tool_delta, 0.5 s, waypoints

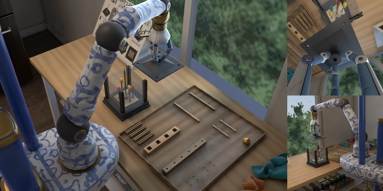R 61 859 1163, 0 100 1, 36 -1 93, 26, tips 0 -21 147, 18 12 146, -17 11 146. Base. Camera 1135, 0 68 73, 100 0 0

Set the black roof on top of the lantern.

R631437482501501502485t500516493i480487489m517490491
